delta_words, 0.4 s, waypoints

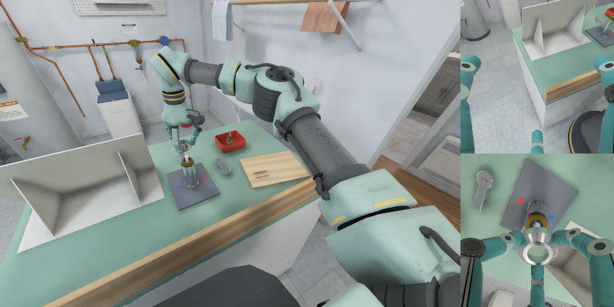R -155 352 490, 0 100 0, -90 0 -44, 43, tips 0 -28 146, 26 15 146, -26 16 146. L -532 225 -125, -11 51 86, 85 -40 35, 142, tips 0 82 147, 71 -41 147, -71 -41 147. Base. Head -25 39. Camera 555, 0 63 78, 100 0 0

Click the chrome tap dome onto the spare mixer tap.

R right 3 down 49 away 1 close 15t500526488i467481480m533480480 L right 0 tipaway 0 B500500500
